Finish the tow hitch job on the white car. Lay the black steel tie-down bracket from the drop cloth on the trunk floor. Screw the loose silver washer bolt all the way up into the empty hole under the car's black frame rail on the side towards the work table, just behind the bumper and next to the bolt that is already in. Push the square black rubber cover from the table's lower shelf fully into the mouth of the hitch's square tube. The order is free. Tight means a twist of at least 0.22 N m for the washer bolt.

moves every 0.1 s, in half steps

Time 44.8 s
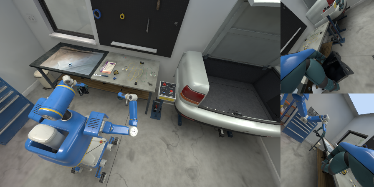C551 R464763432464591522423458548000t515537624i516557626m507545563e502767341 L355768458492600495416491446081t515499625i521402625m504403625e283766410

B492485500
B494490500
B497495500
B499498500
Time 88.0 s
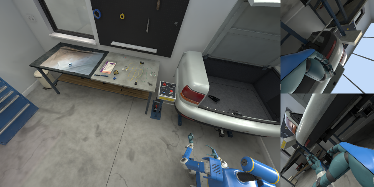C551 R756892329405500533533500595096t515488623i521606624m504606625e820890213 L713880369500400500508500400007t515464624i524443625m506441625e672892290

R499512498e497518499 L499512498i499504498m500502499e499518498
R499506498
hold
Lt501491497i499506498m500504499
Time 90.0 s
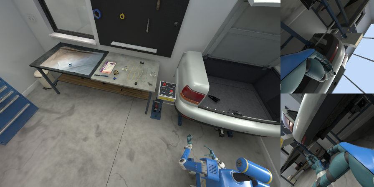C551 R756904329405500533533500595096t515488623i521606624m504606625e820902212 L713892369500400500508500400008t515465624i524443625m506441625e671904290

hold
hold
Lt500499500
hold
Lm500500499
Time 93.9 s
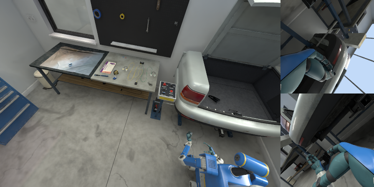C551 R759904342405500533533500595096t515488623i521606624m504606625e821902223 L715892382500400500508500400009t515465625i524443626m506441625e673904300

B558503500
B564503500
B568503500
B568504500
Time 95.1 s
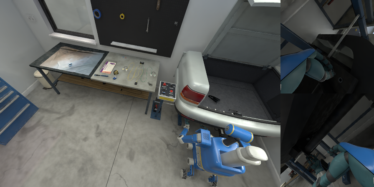C551 R768904405405500532532501595096t515488623i521606624m504606625e832902288 L725892445500400500508500400009t515465625i524443626m506441625e683904365

hold
hold
hold
hold
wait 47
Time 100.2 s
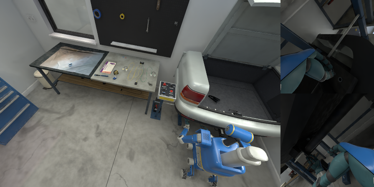C551 R768904404405500532532500595096t515488623i521606624m504606625e832902288 L725892445500400500508500400009t515465625i524443626m506441625e683904365

L500496496500510500500
L500494491497524499500
L500490487497542499500
L501486484496554497500
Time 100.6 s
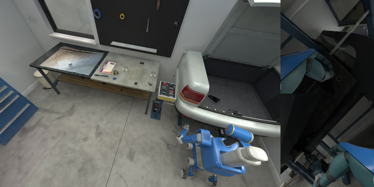C551 R768904404405500532532500595096t515488623i521606624m504606625e832902288 L725891443500400502490498401009t515465625i524443626m506441625e679902364

L500486482496558497500
L500484482495556498500
L500484487497542499500
L500482491500526500500
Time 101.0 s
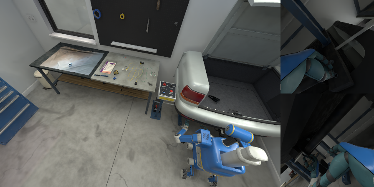C551 R768904404405500532532500595096t515488623i521606624m504606625e832902288 L725889440499400505459496409009t515465625i524443626m506441625e668896365

L502482495
L501482497
L500486500500500500500
L500488500500496500500
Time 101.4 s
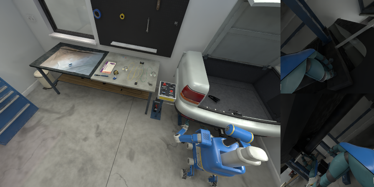C551 R768904404405500532532500595096t515488623i521606624m504606625e832902288 L725887440500400505456496410009t515466625i524443626m506441625e666894366

L500492500500480500500
L499492498500458500500
L499492498500446500500
L499492498500440500500
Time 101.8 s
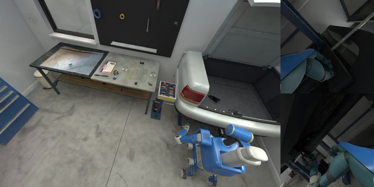C551 R769904404405500532532500595096t515488623i521606624m504606625e832903288 L725887440499400505481496402009t515466625i524443626m506442624e670898362

L502494499502440499500
L501494497502440499500
L501494497500442500500
L499494498500442500500
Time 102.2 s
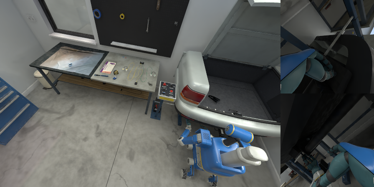C551 R769904404405500532532500595096t515488623i521606624m504606625e832902288 L725887440497400504519496402009t515466625i524443626m506442624e682905359

L499494498500442500500
L500494500500442500500
L502494499499440498500
L502494499501440497500
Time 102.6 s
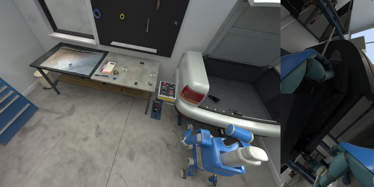C551 R769904404405500532532500595096t515488623i521606624m504606625e832902288 L725886440496400503555496417009t515466625i524443626m506442624e695908359

L501494497502442499500
L499494498500442500500
L499494498500442500500
L502494499500446500500
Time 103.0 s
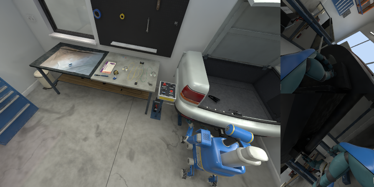C551 R769904404405500532532500595096t515488623i521606624m504606625e832902288 L725886440496400501582496443009t515466625i524443626m506442624e707909363

L502494499500464500500
L501494497502484499500
L499494498502496499500
hold
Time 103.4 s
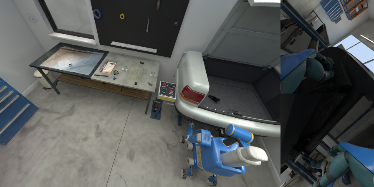C551 R769904404405500532532500595096t515488623i521606624m504606625e832902288 L726886440495400500588496453009t515466625i524443626m506442624e712908366

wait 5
L499500498
L499504498
L499504498
hold
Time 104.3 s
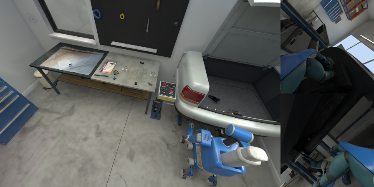C551 R769904404405500532532500595096t515488623i521606624m504606625e832902288 L725887440495400500588496453010t515466625i524443626m506440625e712908367

hold
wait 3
L500500500
hold
hold
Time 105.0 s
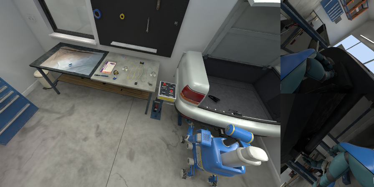C551 R769904404405500532532500595096t515488623i521606624m504606625e832902288 L726888440495400500588496453010t515466625i524443626m506440625e712908367

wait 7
Lt500499500
Lt499500500m500501500
Lt500502500i500498500m500498500
Lt500505500i500495500m500495500
Lt500505500i500494500m500494500
Li500495500m500498500
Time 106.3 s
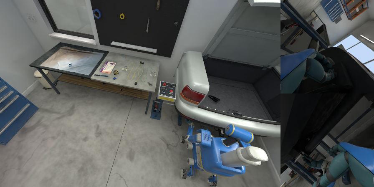C551 R769904404405500532532500595096t515488623i521606624m504606625e832902288 L726888440495400500588496453019t515471625i524438626m506435625e712908367

Lt500501500
hold
L500496500499494503500t500499499
L501492502499484507500
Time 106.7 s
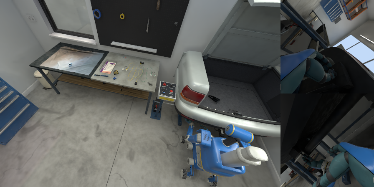C551 R769904404405500532532500595096t515488623i521606624m504606625e832902288 L726888440496400500589497455019t515470624i524436626m506436625e713908367

L500492504500506509500e478500504
L499494503501560506500e434504475
L498496501502608504500
L501498497501630502500
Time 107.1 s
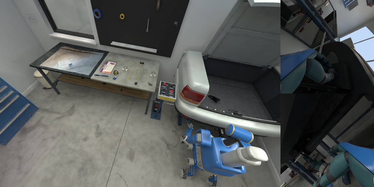C551 R769904404405499532532500595096t515488623i521606624m504606625e832902288 L726887441500400499564500423019t515470624i524436626m506436625e703909364

L501498497500634500500
L501498497500636500500
L501496497500636500500t500496500i500506500m500505500
L499498498501634502500
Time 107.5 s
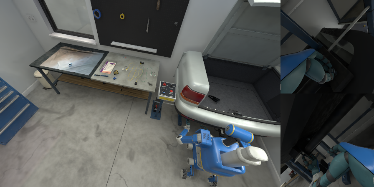C551 R769904404405500532532500595096t515488623i521606624m504606625e832902288 L726887440499400500481500402015t515468624i524439626m506439625e677902362

L499498498501610502500
L497498499500566500500i500502499
L500496500500502500500t502489497i499506498m500505498
L500496500500434500500t503483494i498509497m500507496
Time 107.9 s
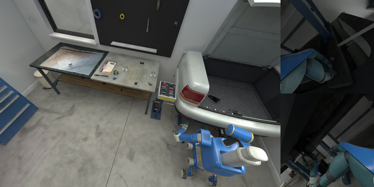C551 R768904404405500532532500595096t515488623i521606624m504606625e832902288 L726887440500400500452500412008t514466624i524443625m506443624e666893369

L500496500500388500500m500506497e587566450
L501498502500368500500t502484495i499509497
L501498502500366500500t501487496i499509497m500502499
L500498500499364498500t501488496i499508497m500502500
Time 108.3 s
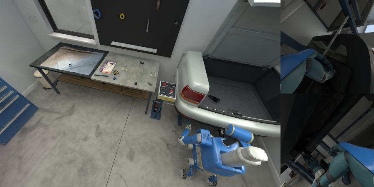C551 R769904404405500532532500595096t515488623i521606624m504606625e832902288 L726887440500400499532501405006t515465624i524443625m506445623e685905361

L498498501499364498500
L498498501499364498500t501491497i499506498m500501500
L500498500497390499500t500495499i499503499
L502498499499434498500t500499500i500499500m500500499
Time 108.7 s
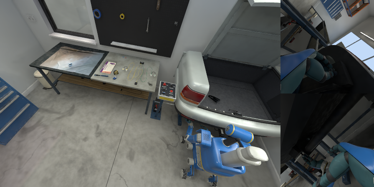C551 R769904404405500532532500595096t515488623i521606624m504606625e832902288 L726887441500400500590500456007t515466624i524442626m506445624e710908367

L499496498500500500500t500502500i500498500m500498500
L499496498503566501500t500504500i500497500m500496500
L499496498500612500500m500496500e389504448
L501498497500632500500
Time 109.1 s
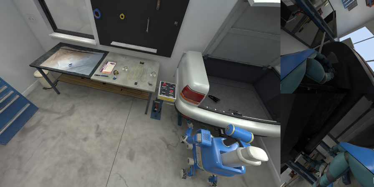C551 R769904404405499532532500595096t515488623i521606624m504606625e832902288 L726886441500400500564500423015t515469624i524439626m506441624e703909363

L501498497500636500500
L501498497500634500500i500498500m500498501
L501498497501634502500t501498500i500502499
L501498497501634502500t501490498i499506498m500502500
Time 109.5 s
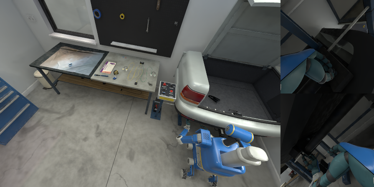C551 R769904404405500532532500595096t515488623i521606624m504606625e832902288 L726887440499400499482501402014t515468624i524439625m506439624e677902362

L499498498501610502500t500496500i500504500m500502501
L498498501498566501500t501495499i499502500m500501500
L500498500500500500500t503486495i499505498m500504498
L503496501500434500500t503484494i498506497m500505497
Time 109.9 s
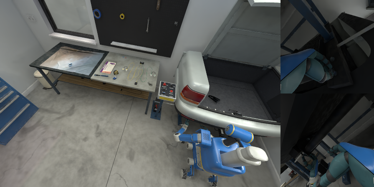C551 R768904404405500532532500595096t515488623i521606624m504606625e832902288 L726887440500400500452500412008t515465623i524442625m506442624e666893369

L503496501500388500500t502488496i499504498m500503498
L501498502500368500500t501487495i499506498m500503499
L501498502500364500500t500484494i499508497e638562476
L501498502498362501500t501482493i499509497m499505498
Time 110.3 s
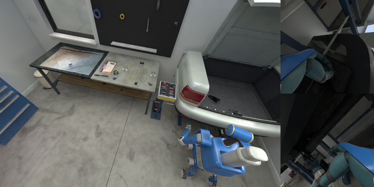C551 R769904404405500532532500595096t515488623i521606624m504606625e832902288 L726887440500400499531501405007t516464623i524442624m506443623e685905360

L499498503497362499500t501480492i498510496m499506497
L499498503499362498500
L501498502499388498500t501478491i498511496m500505498
L501498502498434496500
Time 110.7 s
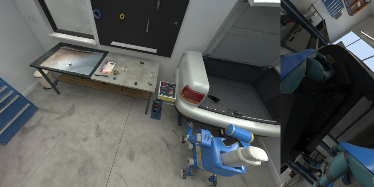C551 R769904404405500532532500595096t515488623i521606624m504606625e832903288 L726887440501400499589501454004t516463623i524442624m506446622e710908367

hold
L498498501i497512496
Lt501481492m500503499
hold
Lt501483493i497510496m500502499
Lt500485495i498509497m500501500
Lt500486495i498508497
Lt500487496i498509497m501500501
Lt500490497i499506498
L497498499498494501500t500497499i500502499m500500499
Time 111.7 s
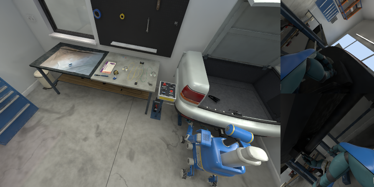C551 R769904404405500532532500595096t515488623i521606624m504606625e832903288 L726887441500400500591500458005t516464624i524442625m506445623e712908369

L495496498497498499500t500501500i500499500m499499500
L495496498499540498500t500503500i500497500m499497500
L496496500501590497500i500496500m500496500
L497498499500624500500t500501499e375498450
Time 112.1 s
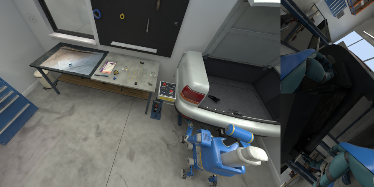C551 R769904404405500532532500595096t515488623i521606624m504606625e832903288 L725886441500400500579500439012t515468624i524439625m505443623e706909364

L501498497500634500500
L500500496500634500500
L500500496500636500500t500502501i499504501m501500503
L499500498500634500500
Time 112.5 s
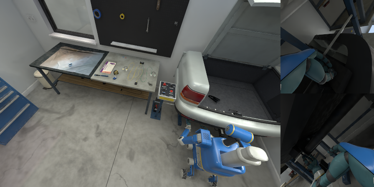C551 R769904404405500532532500595096t515488623i521606624m504606625e832902288 L726887440499400500504500400014t515469623i524438625m506441624e680903361

L499498498500626500500t500501501i499500500m501497502
L497496499500588500500t501488497i499505498m500503498
L497496499501538502500t502478493i499509496m499508495
L500496500501466502500t503474490i498512495m499512494
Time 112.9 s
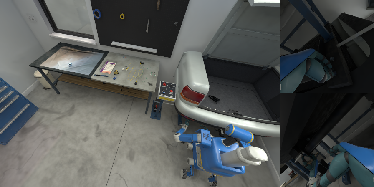C551 R768904404405500532532500595096t515488623i521606624m504606625e832902288 L725887440499400501447500415008t515465623i523442625m506442624e665893368

L503498501500408500500t503477491
L503498501500374500500i498510496m500509496
L501498502500364500500e632568464
L498498501498364501500m499507497
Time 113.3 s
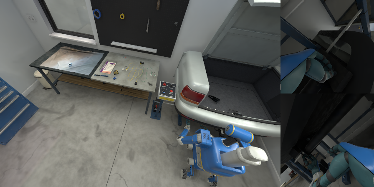C551 R769904404405500532532500595096t515488623i521606624m504606625e832903288 L726886440500400500512500401006t516464623i523442624m507444624e682904360

L498498501499364498500t501478491m499507497
L498498501499364498500t501479491m499506497
L499498503499370498500t501485494i499507497m500504498
L498498501497410499500t500495498i500503499m500501499
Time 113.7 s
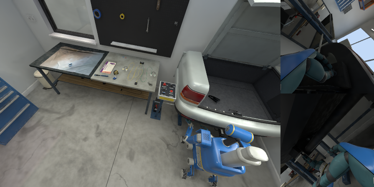C551 R769904404405500532532500595096t515488623i521606624m504606625e832903288 L726886440500400500583500444006t516464623i523442624m505445623e708909365

L498498501499462498500t500501500i500499500m500499500
L497498499500534500500t499503500i500497500m500496500
L498496501502590499500
L499498498502624499500e373498451
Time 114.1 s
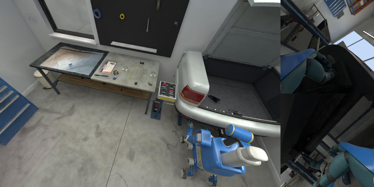C551 R769904404405500532532500595096t515488623i521606624m504606625e832903288 L725886441500400501580499439013t516468624i524439624m506442623e707909364

L499498498502636499500i499500500
L499498498500636500500i500501500
L501498497500636500500t499502501i500502501m501500502
L501498497500634500500
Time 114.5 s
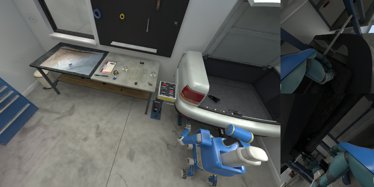C551 R769904404405500532532500595096t515488623i521606624m504606625e832903288 L726886440499400500504500400014t516469624i523440625m506441624e680903361

L499498498501628502500t499499500i500499500m501498501
L497496499501590502500t501489497i500503498m500503498
L499496498500538500500t502480494i499508497m499508496
L502496499500466500500t503475491i498511496m499511495
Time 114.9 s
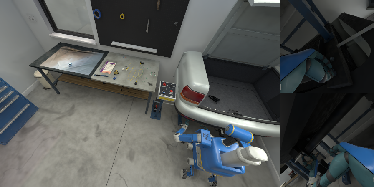C551 R768904404405500532532500595096t515488623i521606624m504606625e832903288 L725886440500400501447499415008t516465623i523443624m506442624e665893369

L502498499500408500500
L503498501500374500500t501479491
L501498502500362500500
L501498502498362501500
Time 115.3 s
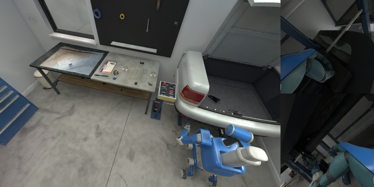C551 R768904404405500532532500595096t515488623i521606624m504606625e832903288 L725886440500400499511500401006t517464623i523443624m506443624e682904360

L499498503498362501500
L499498503497362499500
L499498503497370499500t499484494i499506498m500506497e625498559
L501498502496408497500t500494498i500502499m500502499
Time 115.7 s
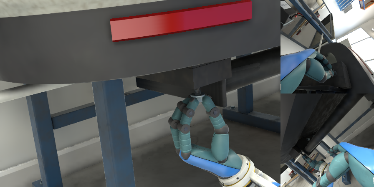C516 R573565409413500450450500587096t515488623i521606624m504606625e702564380 L517548400501400500597501525006t517464623i523443624m506443624e562570337

L497498501501460498500t500501500i500499500m500499500
L498498499501532498500t500502500i500497500m500497500
L498498499500588500500
L501498498500622500500
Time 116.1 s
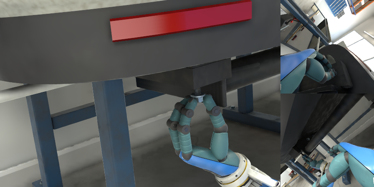C516 R573566409413499450450500587096t515488623i521606624m504606625e702564380 L517548400500400500598500519012t518468624i523441624m506441624e562570335

L503498499500634500500i500501500
L503498499501636498500i500501500
L502498496500634500500t498502501i501500502m500501502e389444398
L501498498500634500500i501501502
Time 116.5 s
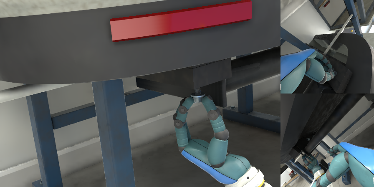C516 R573565409413500450450500587096t515488623i521606624m504606625e702564380 L517548400499400499578500437013t517468624i523441625m506440624e547565313

L499498497499626502500t498497499i500499500m500500501
L501496498500590500500t500484496i499506498m500506498
L499496497500538500500t502475492i498510496m499510495
L500496500500464500500t503476491i498511496m499511495
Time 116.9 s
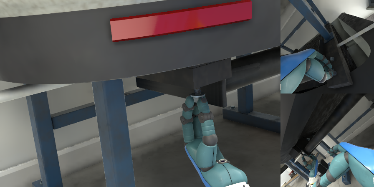C516 R572565409413500450450500587096t515488623i521606624m504606625e702564380 L517548399499400500528500404006t515464623i524442625m506443624e531554307

L499496502499408502500i498512495
L501496503500374500500t503480492i498511496m500508496
L499496502500364500500t501482493i498509497m500506497
L497496501498362499500t500484494i498508497m500504498
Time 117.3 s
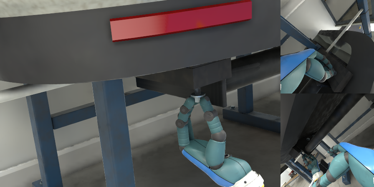C516 R573566409413500450450500587096t515488623i521606624m504606625e702564380 L518548400500400500582500442005t517463623i524442625m506445624e549566314

L497496501498362499500t499487496i499506498m500503499
L496496500499362497500t499489496i499505498m501502499
L497498501501370498500t498490497m501501500
L498498499501410498500t498491497i499503499m501500500
